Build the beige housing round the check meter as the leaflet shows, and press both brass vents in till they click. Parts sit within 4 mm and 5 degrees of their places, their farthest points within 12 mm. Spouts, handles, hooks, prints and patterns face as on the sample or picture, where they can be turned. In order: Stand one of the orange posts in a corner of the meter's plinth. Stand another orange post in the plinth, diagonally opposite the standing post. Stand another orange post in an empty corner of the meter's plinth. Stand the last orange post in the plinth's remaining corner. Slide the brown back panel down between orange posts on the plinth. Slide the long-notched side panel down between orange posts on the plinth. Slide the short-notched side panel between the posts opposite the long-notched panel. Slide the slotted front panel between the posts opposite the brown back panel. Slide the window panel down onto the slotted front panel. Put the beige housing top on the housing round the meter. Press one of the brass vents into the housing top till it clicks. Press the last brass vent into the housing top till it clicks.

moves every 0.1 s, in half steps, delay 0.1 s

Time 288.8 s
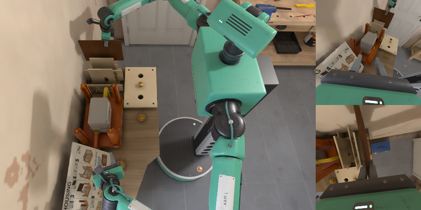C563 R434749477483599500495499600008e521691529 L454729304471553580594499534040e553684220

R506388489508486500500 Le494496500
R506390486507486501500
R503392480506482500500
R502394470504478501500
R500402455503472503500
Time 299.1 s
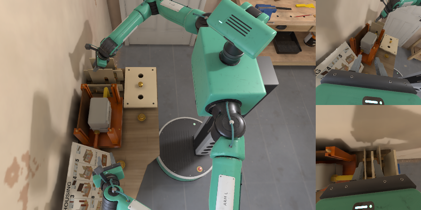C563 R418763442447585496489497599031e506706515 L454729303471553580594499534040e553683220

R507506521493514507500
R504502510
hold
hold
hold
hold
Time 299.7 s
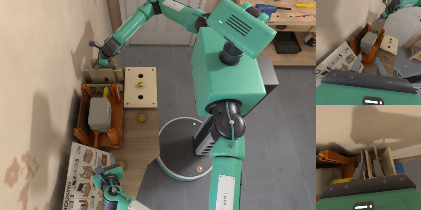C563 R419765446443582497497501600031e510707518 L454729303471553580594499534040e553683220

hold
hold
R503500500
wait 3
R494516500
R489536500e486510486
R487548498
R489548497
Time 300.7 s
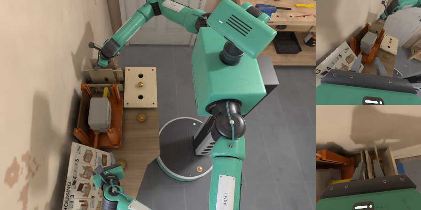C563 R418769445443582497497501600031e509709517 L455729303471553580594499534040e553684220

R496542499
R500532500
R501516501
hold
hold
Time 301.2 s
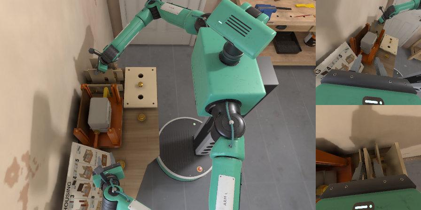C563 R416778445443582497497501600031e508713514 L454729303471553580594499534040e553684220

R503498500501500501469
hold
R503498500500500500500
R503498503
hold
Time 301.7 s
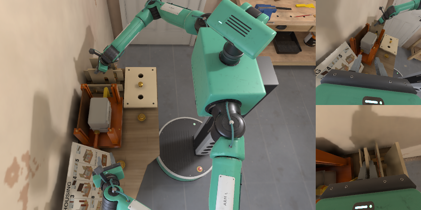C563 R416779445443582498497500600007e508713514 L454729303471553580594499534040e553684220

hold
hold
R503480500
R504458501
R507438501
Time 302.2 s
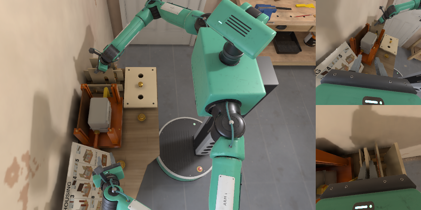C563 R416776445443582498497501600007e508712515 L454729303471553580594499534040e553684220

R508428503
R507422501e496464510
R507420499
R507420493496500499500
R507418487492500500500
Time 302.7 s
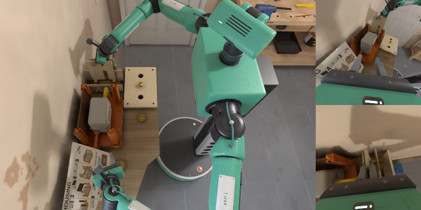C563 R418757445443582497497501600007e508705518 L454729303471553580594499534040e553684220

R504412476487500501500
R505404465483500500500
R503402458479502498500e483470494
R503404455476502498500
R502408453475502500500
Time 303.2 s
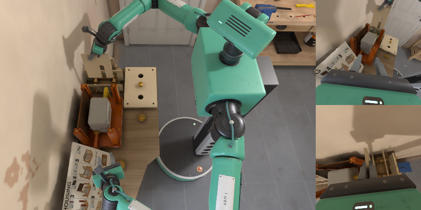C563 R418733436443581486498516599007e506698518 L454729304471553580594499534040e553684220

R502418451473502498500
R505448451475500500500
R508480453477498500500
R509504463482498501500
R509512475486498500500
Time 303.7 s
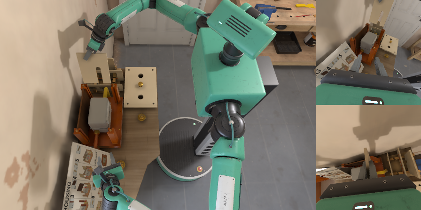C563 R419720423444577469498537593007e503696515 L454729303471553580594499534040e553684220

R509510486
hold
hold
hold
R501504507
R501514513
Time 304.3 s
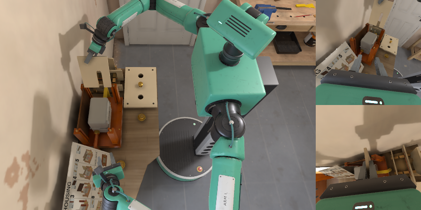C563 R420722421445575465498541591007e503698515 L454729303471553580594499534040e553684220

R503518517
R503516517
R503512514
R501510510
R500504506503500500500
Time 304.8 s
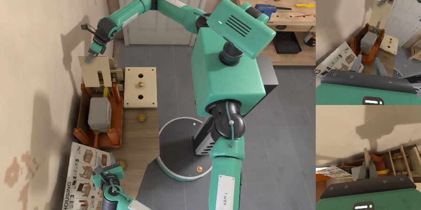C563 R420726424444575465498541591007e506700517 L454729304471553580594499534040e553684220

R500502503506500500500
R501498496508500500500
R502496487513500502500
R503494475521500502500
R505492462530498502500e448478453
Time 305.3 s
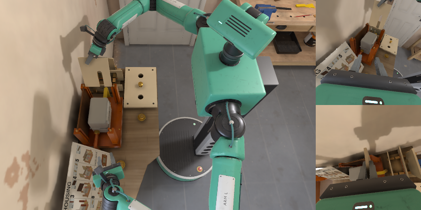C563 R419727423444578471497533594007e503699515 L455729303471553580594499534040e553684220

R505492456533498502500
R505496459531500503500
R507502462527502502500
R507504468523500500500
R504508476517500500500
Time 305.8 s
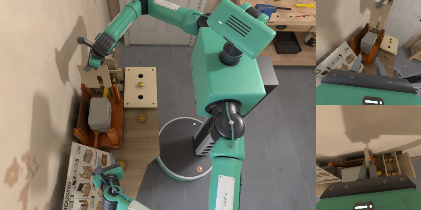C563 R420727412443582493497506600007e490694501 L454729303471553580594499534040e553684220

R504512487508500500500
R504508496
R503502500
hold
hold
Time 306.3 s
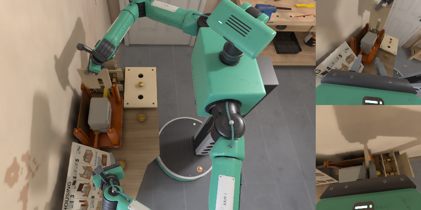C563 R420729409443582499497499600007e486694496 L454729303471553580594499534040e553684220

R503520500
R503544503
R503566503
R501576504496502501500
R503588503
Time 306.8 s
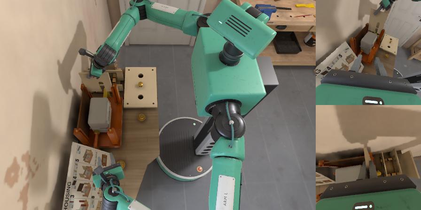C563 R420739409443582498497500600007e487698496 L454729303471553580594499534040e553684220

R504596501e509542494
R504596501e507538493
R503588500
R504574501
R504556501
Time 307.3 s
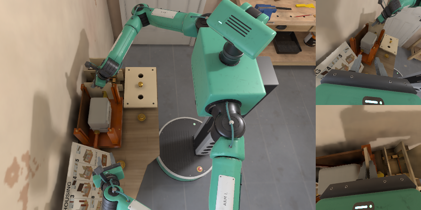C563 R420764409443582498497501600007e490709495 L454729303471553580594499534040e553684220

R504538501
R503528500500500500523
R503516500
hold
hold
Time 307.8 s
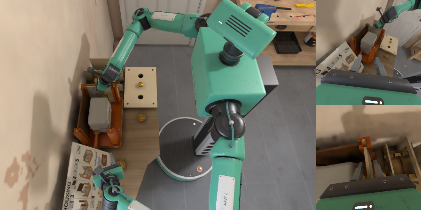C563 R420773409443582498497501600030e491715494 L454729303471553580594499534040e553684220

L503498503
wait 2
R503478503
R504456507
R504436516
R505430528e501460524
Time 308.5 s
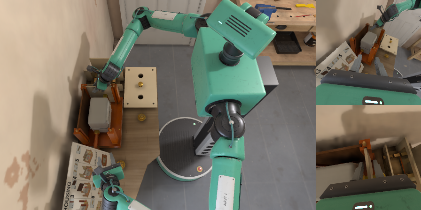C563 R420768409443582498497501600030e491713495 L454729303471553580594499534040e553684220

R502440557
R501456583
R499472602
R497482609
R496496607e553478560
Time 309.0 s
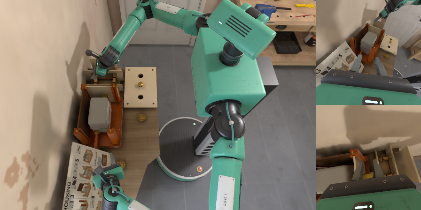C563 R420755426443582498497501600030e498704508 L454729303471553580594499534040e553684220

R496508607e555480556
R496524602
R498536600
R498538589
R498532578
